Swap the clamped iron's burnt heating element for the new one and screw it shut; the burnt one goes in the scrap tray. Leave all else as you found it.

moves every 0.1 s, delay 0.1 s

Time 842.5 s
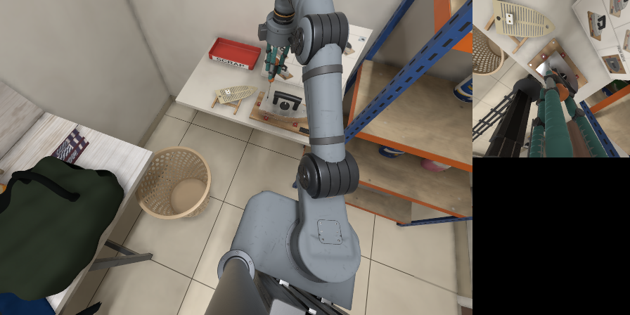C566 R536643407500600500556500583038e543570348

R500498500500560500500
R500498501501559499500
R501498500500559499500
R501498500500560500500
R500498500500560500500
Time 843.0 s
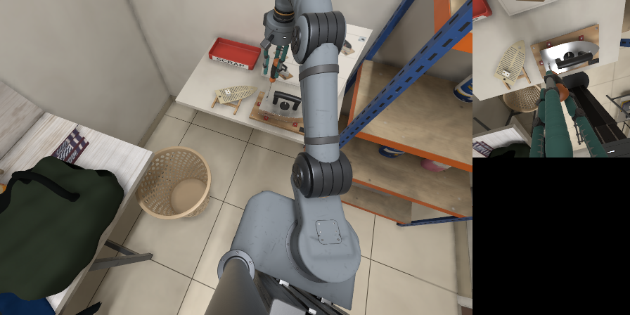C566 R536642407500600500599500486038e541570348

R500498500500560499500
R500498499500560499500
R500498499500560499500e492500496
R501497499500560499500
R500497498500560499500
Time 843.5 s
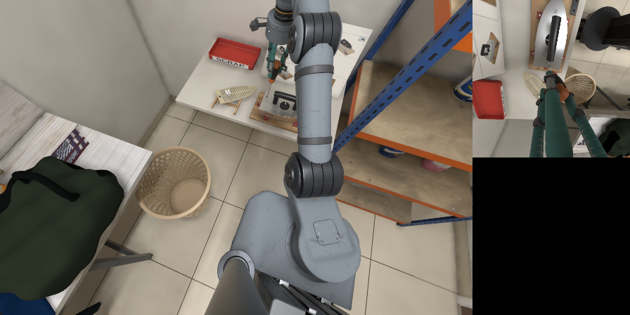C566 R536641407500600500541500409038e539570348

R500498498500560499500
R500498498500560500500
R499498499500559499500
R499498499500559499500
R498499499500560499500
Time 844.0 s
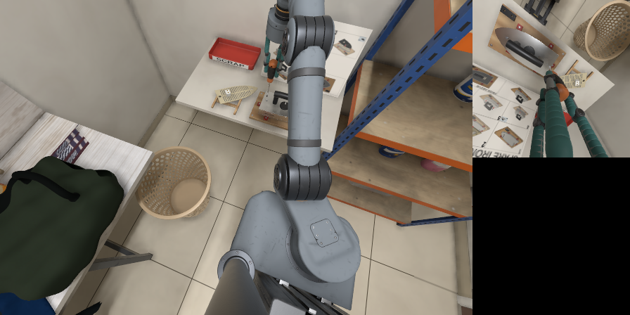C566 R536640406500600500435500424038e536571347

R499498499500556500500
R499499499500535500500
hold
R500500500
R500499500500500500500
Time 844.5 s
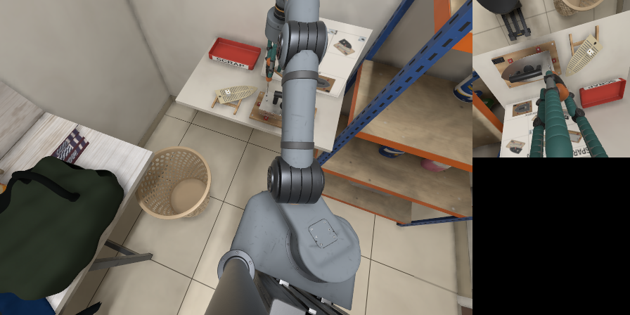C566 R536640405500600500401500489038e534573347

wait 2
R500500500
hold
R502505501e499506502
R504514503
R504518503
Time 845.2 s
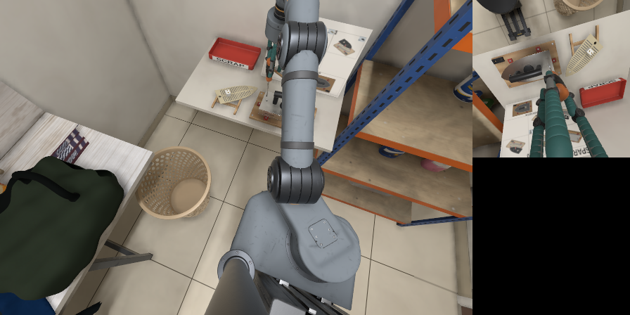C566 R536640406500600500401500489038e534574347

R502513501
R500507500
R499505499
R500504500500487500500
R501502500500463500500
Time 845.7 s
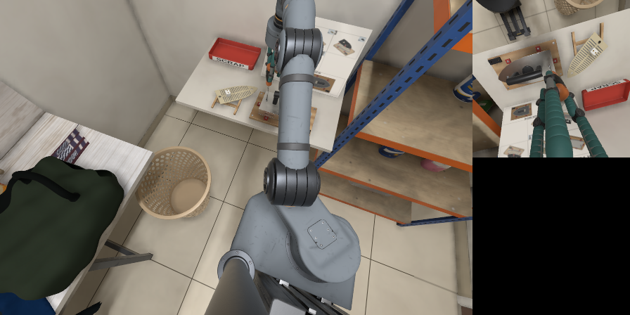C566 R537647406500600500401500487038e533577348

R501501501500446500500
R501501501500441500500
R501501501500440500500
R500501501500440500500
R500501501500440500500
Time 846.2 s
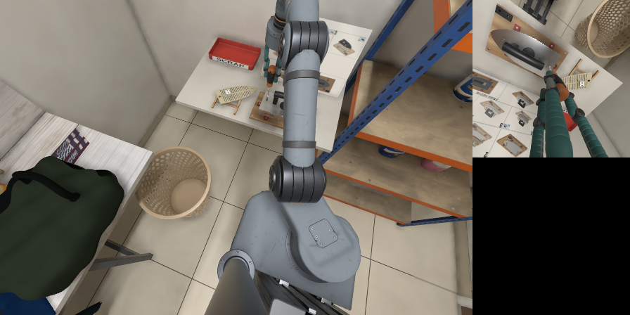C566 R537647407500600500459500409038e536572348

R500501501500440501500
R500501501499440501500
R499501501499440501500
R499501501500440501500
R499501500500441501500
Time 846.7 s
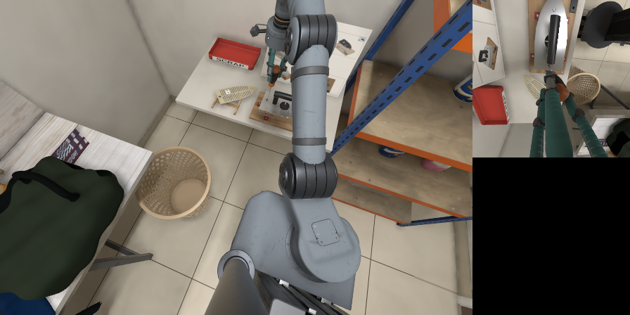C566 R537647407500600500555500417038e538571348

R498501500500441501500
R498501500499440501500
R498501499499440501500
R499501499499440501500
R499501498499440501500
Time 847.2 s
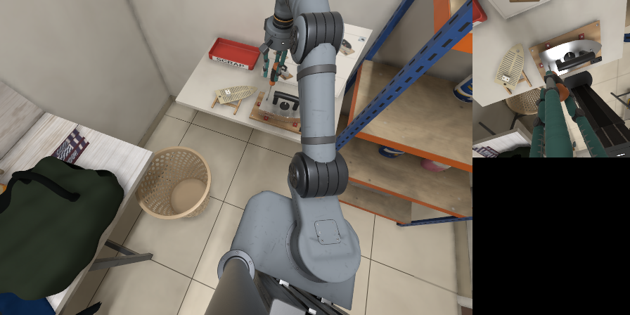C566 R537647407501600500599499513038e541570348

R499501498499440500500
R500501498499441500500
R500501498499441500500
R501501498499440500500
R501501498499440500500
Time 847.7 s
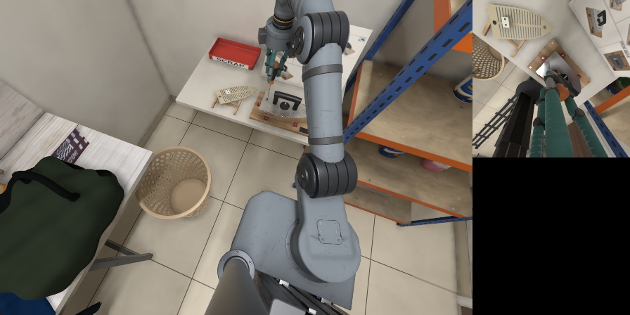C566 R536647407500600501521499598038e544569348

R501497499499453500500
R500491499499477500500
R499488500500508499500
R499492500500537499500
R499496500500554500500
